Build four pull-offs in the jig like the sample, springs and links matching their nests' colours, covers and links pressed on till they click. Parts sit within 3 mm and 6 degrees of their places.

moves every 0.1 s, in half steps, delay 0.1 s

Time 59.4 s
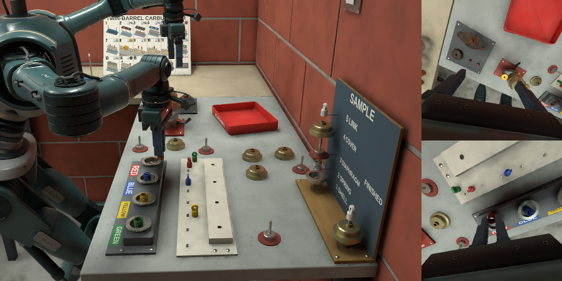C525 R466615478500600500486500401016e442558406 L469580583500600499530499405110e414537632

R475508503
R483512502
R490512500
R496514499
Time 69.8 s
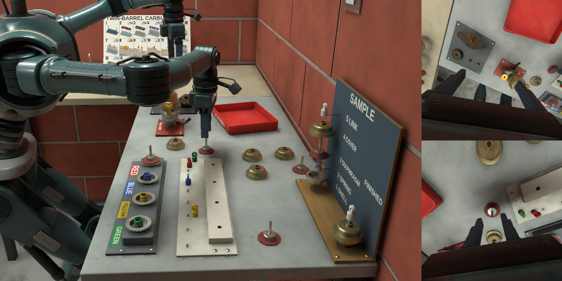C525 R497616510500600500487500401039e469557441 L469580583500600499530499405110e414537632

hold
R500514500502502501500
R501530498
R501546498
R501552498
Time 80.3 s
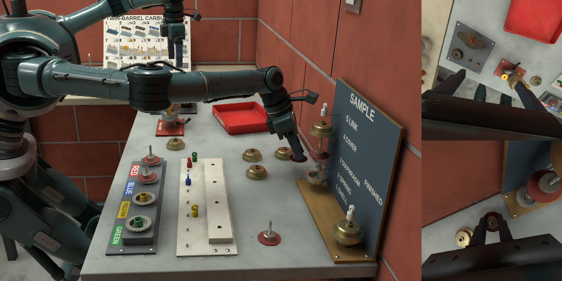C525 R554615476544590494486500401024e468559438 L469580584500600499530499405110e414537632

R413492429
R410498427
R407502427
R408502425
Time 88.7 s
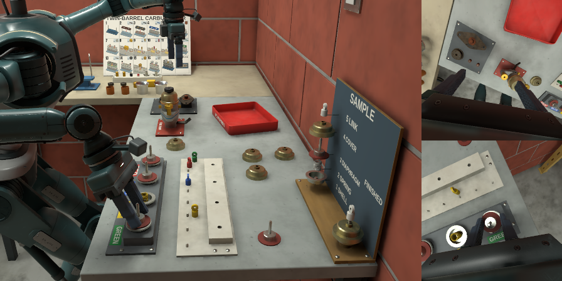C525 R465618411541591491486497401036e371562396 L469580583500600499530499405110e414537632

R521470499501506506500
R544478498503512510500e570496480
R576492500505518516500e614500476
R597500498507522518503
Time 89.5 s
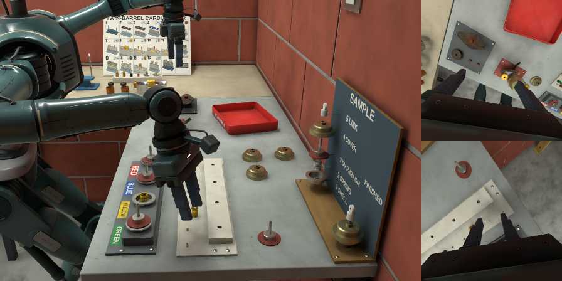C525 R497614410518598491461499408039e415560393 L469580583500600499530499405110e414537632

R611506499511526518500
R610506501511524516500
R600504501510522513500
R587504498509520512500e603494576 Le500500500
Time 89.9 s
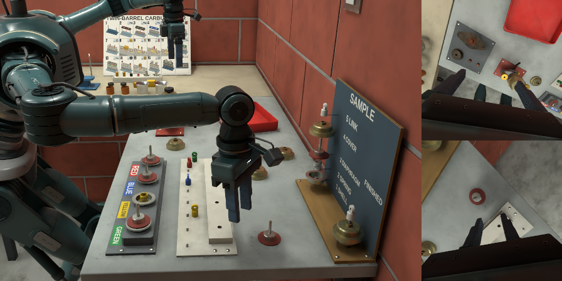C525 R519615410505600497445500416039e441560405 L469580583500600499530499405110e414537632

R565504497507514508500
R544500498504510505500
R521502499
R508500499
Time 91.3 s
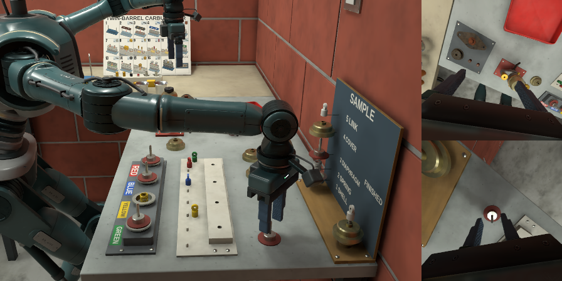C525 R529624410500600500439500421039e454562417 L469580583500600499530499405110e414537632

R500530500501500498475
R500516500
hold
hold
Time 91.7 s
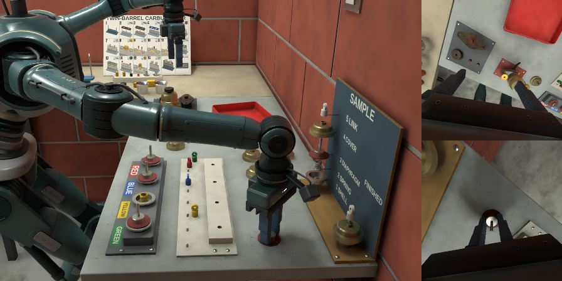C525 R529628409501600500439501421024e454564417 L469580583500600499530499405110e414537632

hold
R500484500500498500500
R497466500500494500500
R482444507500488500500
R463436512500484500500
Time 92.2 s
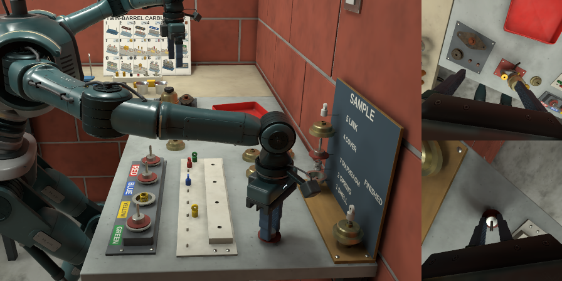C525 R528623410501600500441500419024e452562415 L469580583500600499530499405110e414537632

R436450522500480500500
R415472533499478502500
R401490538499478502500
R396496541502476501500
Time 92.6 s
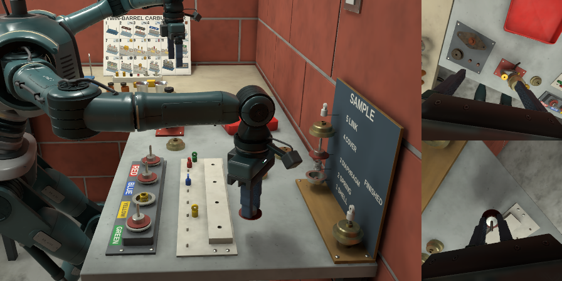C525 R514615415501600499453500412024e437560403 L469580583500600499530499405110e414537632

R393500542502476501500
R394502540500476503500
R394502540500476503500
R394502540500476503500
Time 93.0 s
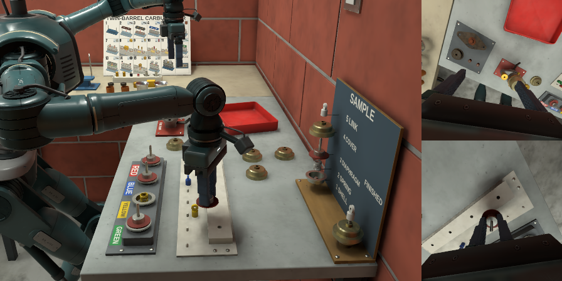C525 R493614424501600499469500405024e421560395 L469580583500600499530499405110e414537632

R404502537502478501500
R417502533502482501500e445504486
R440502522502486501500e462506491
R462502514500492503500e479504494
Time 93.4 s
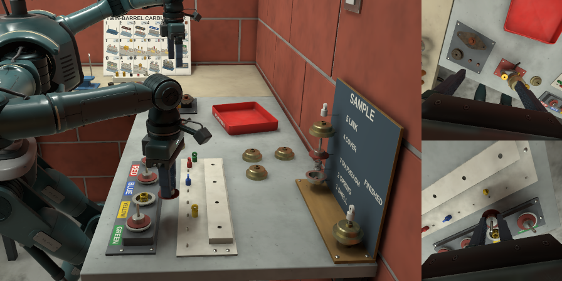C525 R474615431501600500483500401024e409560392 L469580584500600499530499405110e414538632

R482500507e491500498
R495500504500498500500e498500499
hold
R501500498500500500500
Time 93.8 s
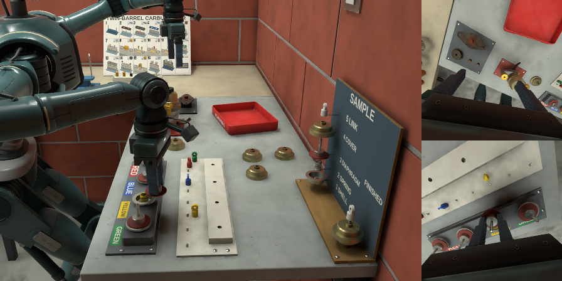C525 R471615433500600500486500401024e407560392 L469580583500600499530499405110e414537632

hold
hold
hold
R486502502
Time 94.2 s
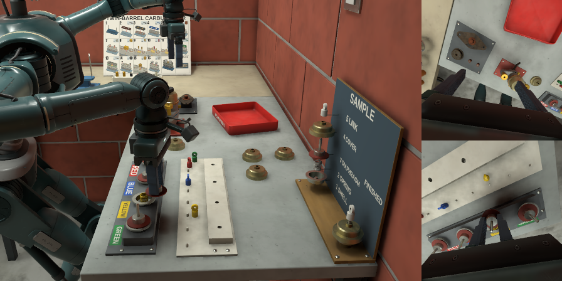C525 R471615433500600500486500401024e407560392 L469580583500600499530499405110e414537632

R473502502
R468502503
R470502503
R482506501
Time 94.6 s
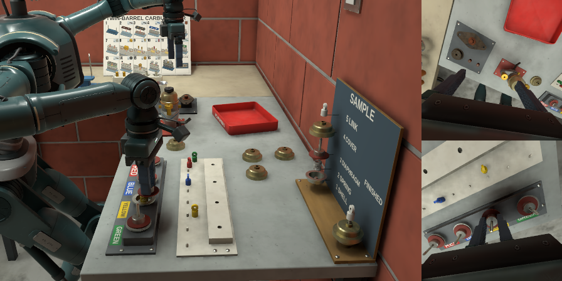C525 R465615433500600500486500401024e402560391 L469580583500600499530499405110e414537632

R492506501
R497504500
hold
hold
hold
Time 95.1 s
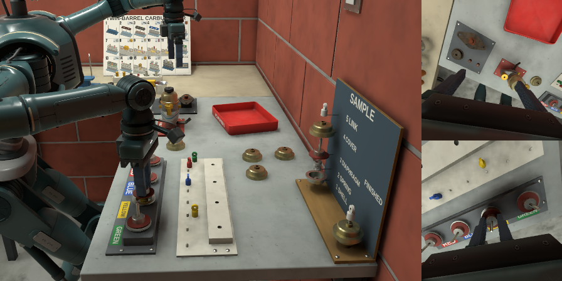C525 R464616433500600500486500401024e401560391 L469580583500600499530499405110e414537632

hold
R500502500
R500506500
R499510502
R499512502
R499514502
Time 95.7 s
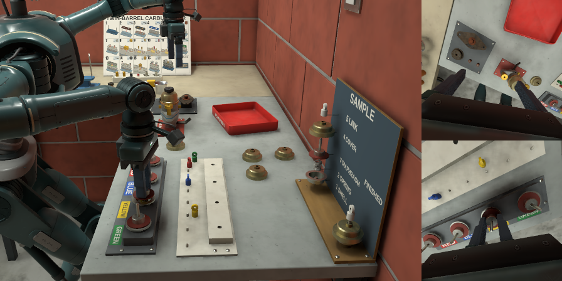C525 R464617434500600501486501401024e401560391 L469580584500600499530499405110e414537632

R498518499
R500516497
hold
hold
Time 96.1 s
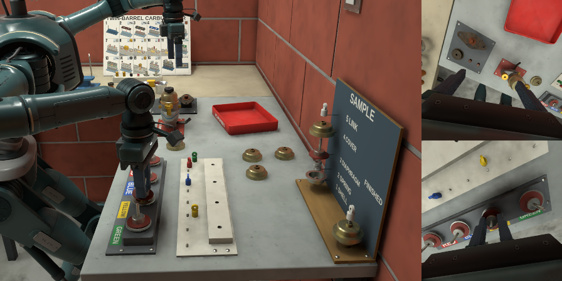C525 R463618434500600501486501401024e401560391 L469580584500600499530499405110e414537632

R501500496
R501478498
R516472499
R530482497
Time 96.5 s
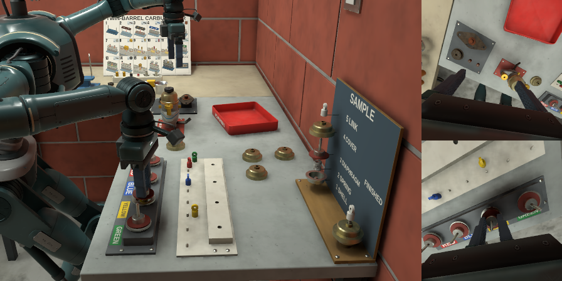C525 R465615433500600500486500401024e402560391 L469580584500600499530499405110e414537632

R535492497
R531498496
R518500499
hold
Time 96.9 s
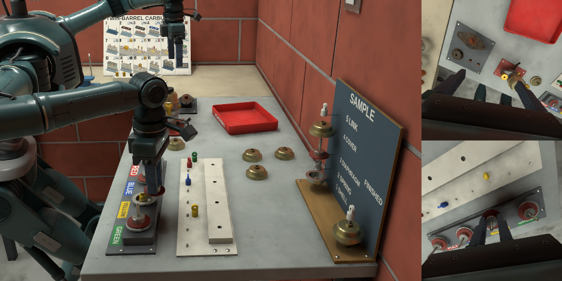C525 R471614433500600500486500401024e408560392 L469580583500600499530499405110e414537632

hold
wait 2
R500500500499500494500
R498502499497500490500
R498502499497500488500e480508497 Le502500501
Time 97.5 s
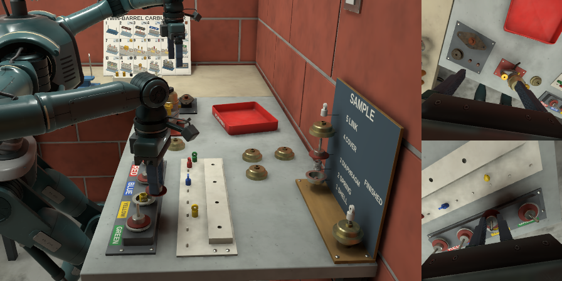C525 R471614433502600500486500401024e406560392 L469580583500600499530499405110e414537632

R500502500498500489500
R502500501500500493500
hold
hold
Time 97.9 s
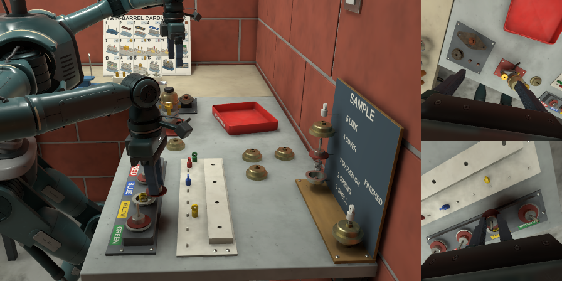C525 R471615433509600499486500401024e403561391 L469580583500600499530499405110e414537632

hold
hold
R484502501
R470502503
R465502503
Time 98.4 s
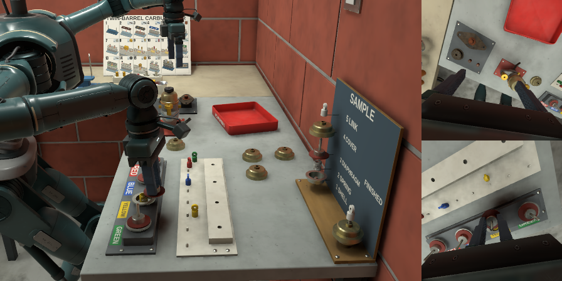C525 R468615433509600499486500401024e401561391 L469580583500600499530499405110e414537632

R470502503
R482506501
R493506500
R497504500
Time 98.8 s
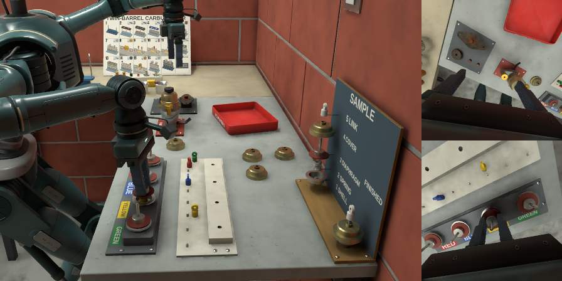C525 R464616433509600499486500401024e397561391 L469580583500600499530499405110e414537632

hold
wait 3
R500504500
R500506500
R500508500
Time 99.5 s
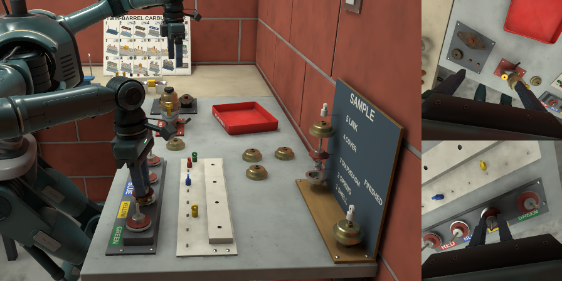C525 R463617433509600499486500401024e397561391 L469580583500600499530499405110e414537632

R502510501
R502514501
R502514501
R500508500
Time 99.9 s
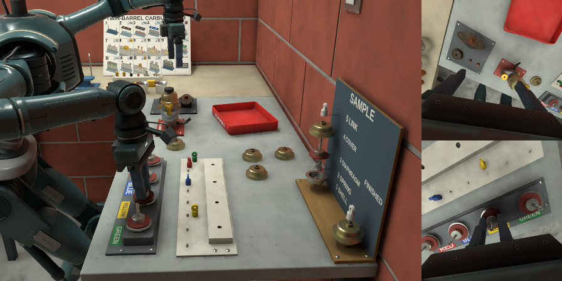C525 R464619434509600499486500401024e397560391 L469580583500600499530499405110e414537632

hold
hold
R500502500500500500512
hold
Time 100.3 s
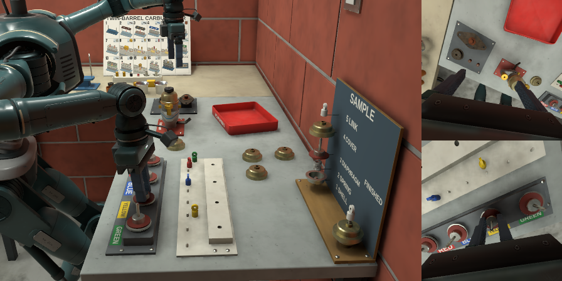C525 R464619434509600499486500401024e397560391 L469580583500600499530499405110e414537632

hold
R500500500
R500492500
R500476500
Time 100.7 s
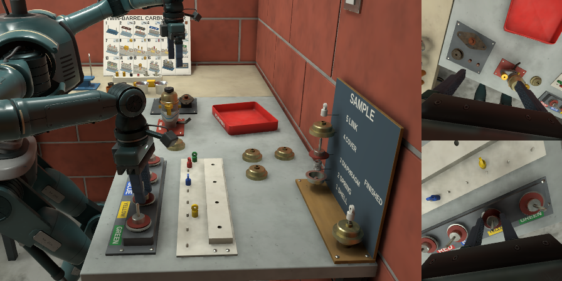C525 R463620434509600499486500401036e397560391 L469580583500600499530499405110e414537632

R505456506
R514438515
R530442533500500503521
R551460552
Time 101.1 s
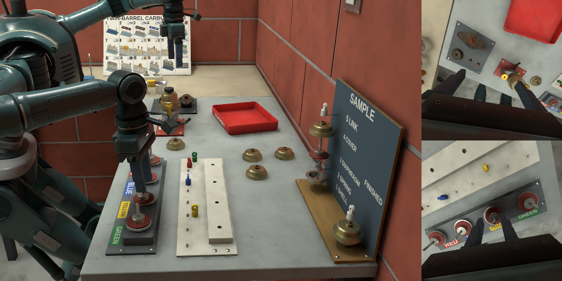C525 R466609436509600499486500401036e403560391 L469580583500600499530499405110e414537632

R568482569500500503500
R575494577500500503500
R576500578500500503500
R576500578500500503500
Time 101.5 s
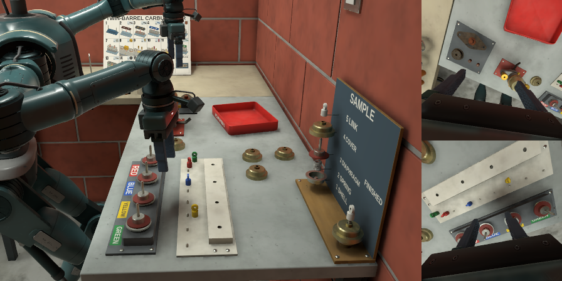C525 R480606450506600499486500401057e428559398 L469580583500600500530499405110e414537632

R576502578
R576506578502500501500e593492563 Le500502500
R576512578503500502500
R576516578502500501500
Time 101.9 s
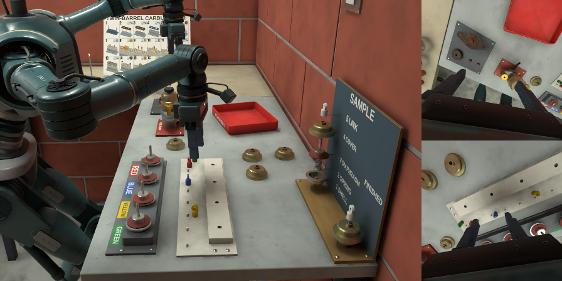C525 R496607466504600499486500401057e448558411 L469580583500600500530499405110e414538632

R575524577500500503500
R574526574
R574528574502500501500
R574528574502500501500
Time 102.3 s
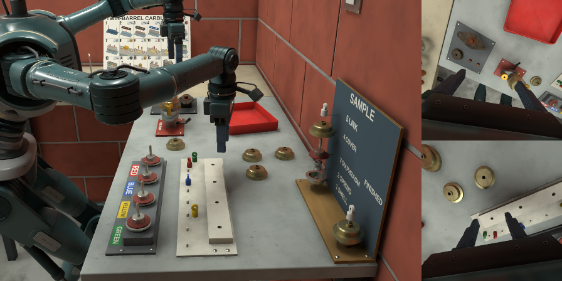C525 R512611482502600499486500401057e462559428 L469580583500600500530499405110e414538632

R571528572500500503500
R564526564
R550522550
R533514533501498498500
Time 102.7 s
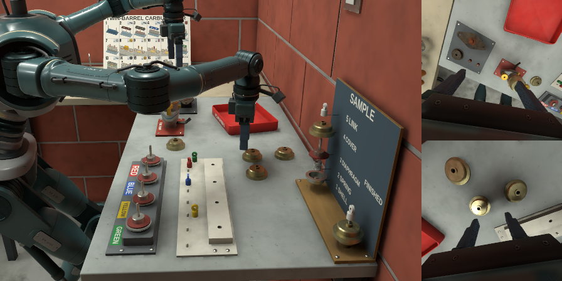C525 R526617496500600499486499401057e471561447 L469580584500600500530499405110e414538632

R519508515
hold
R503502500500500500500
R500500500
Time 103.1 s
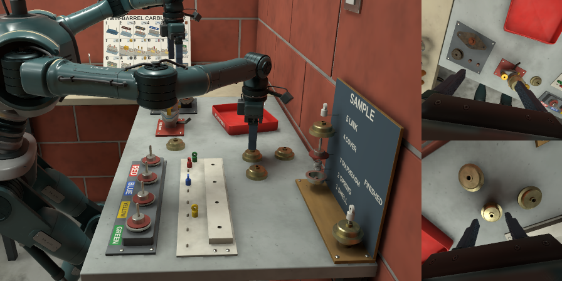C525 R529618499500600500487500401057e472562450 L469580583500600499530499405110e414538632

hold
hold
hold
R500508500
R500518500
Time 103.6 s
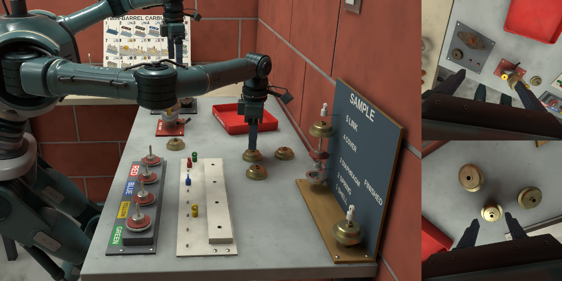C525 R529619499500600500487500401057e472562450 L469580583500600499530499405110e414538632

R500530500
R500536500
R500532500
R500520500500502500475
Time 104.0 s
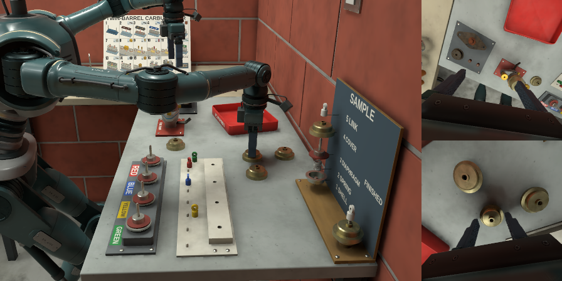C525 R529625499500600500487500401057e472565451 L469580583500600499530499405110e414538632

R500510500
hold
R500502500
hold
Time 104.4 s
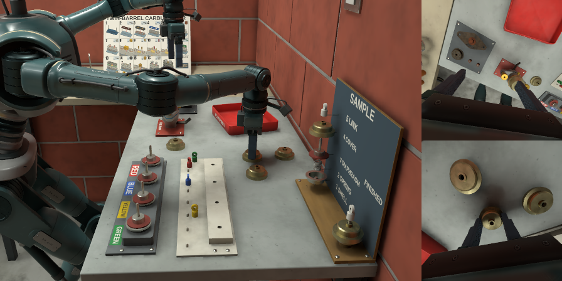C525 R529626499500600500486500401042e472566451 L469580583500600499530499405110e414538632

hold
R500484500
R497462500
R488432496
R473418489
R447430477e480466440
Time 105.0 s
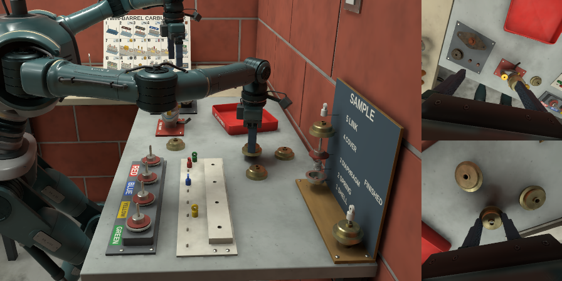C525 R528617498500600500486500401042e471561447 L469580584500600499530499405110e414538632

R419454468e470474420
R399476461
R393486459
R390490459
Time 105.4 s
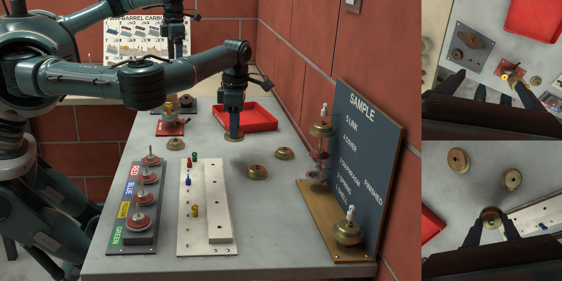C525 R510608492501600500486500401042e464557430 L469580583500600499530499405110e414538632

R389492458
R389492458
R391492458
R399492461
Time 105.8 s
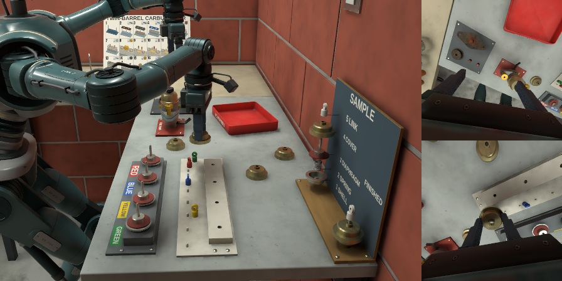C525 R488606484501600500486500401042e452558415 L469580583500600499530499405110e414538632

R410492467
R435496476
R461498485
R482500494
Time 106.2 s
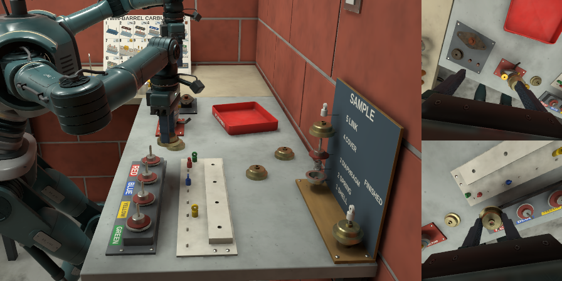C525 R471605478500600500486500401042e444558408 L469580583500600499530499405110e414538632

R494500498
hold
hold
hold
R483500502
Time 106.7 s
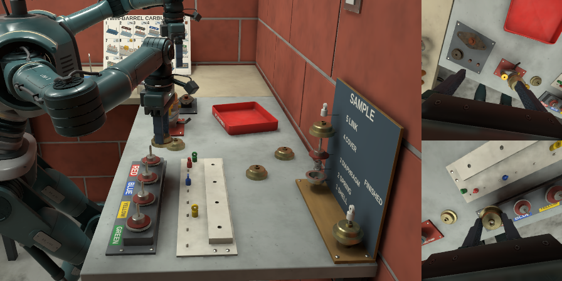C525 R470605477500600500486500401042e444558407 L469580583500600499530499405110e414538632

R468502503
R462510504
R469520504
R478526503
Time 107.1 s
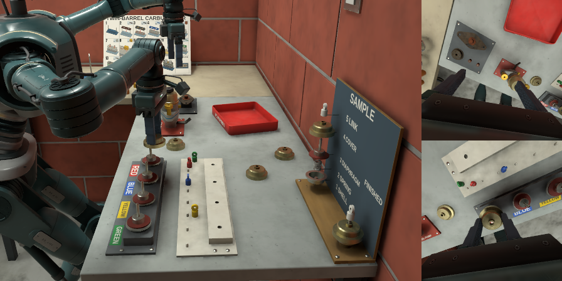C525 R463607478500600500486500401042e442559406 L469580583500600499530499405110e414538632

R489526502
R494528501
R500532500e500502497
R500534500
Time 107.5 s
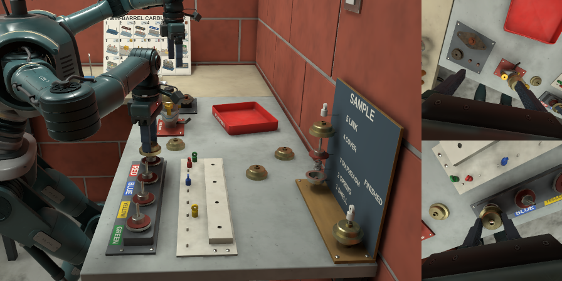C525 R461613478500600500486500401042e442560406 L469580583500600499530499405110e414538632

R500530500
R500524500
R500516500
R500508500
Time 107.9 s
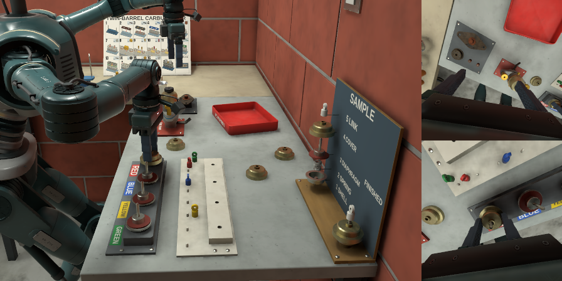C525 R461618479500600501486501401042e442561406 L469580584500600499530499405110e414537632

R500504500
hold
hold
R500510500
R500516500
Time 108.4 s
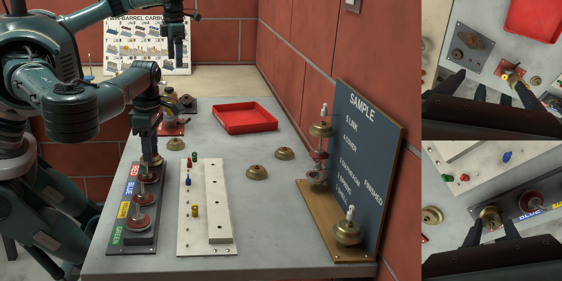C525 R461618479500600500486500401042e442561406 L469580584500600499530499405110e414537632

R500522500
R500526500
hold
hold
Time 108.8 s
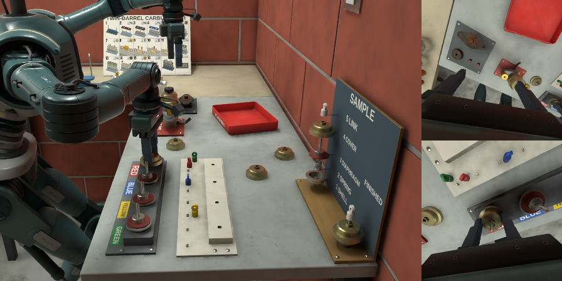C525 R461619479500600500486500401042e442561406 L469580584500600499530499405110e414537632

hold
R501512498
R500504497
R500500500
R500496500500500500512
hold
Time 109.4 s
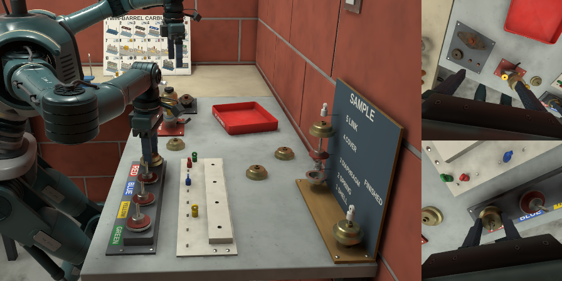C525 R461619479500600500486500401042e442561406 L469580584500600499530499405110e414537632

hold
hold
R500498500
R500486500
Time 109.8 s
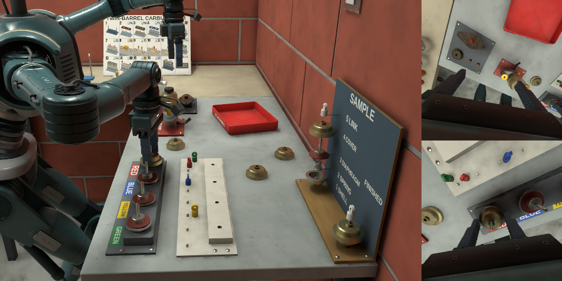C525 R461618479500600500486500401054e442561406 L469580583500600499530499405110e414537632

R500470500
R503452510500502500500
R507444523500506500503
R515456549500508500500e550482543
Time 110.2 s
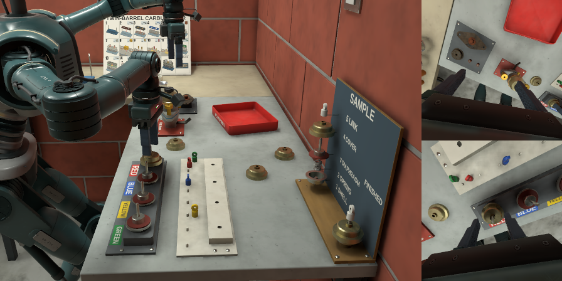C525 R462610481500600500484500401057e444559408 L469580583500600499530499405110e414537632

R521476571499508502500e569480565
R526498588499510502500e577490581
R530514593500510500500
R530530593501510498500
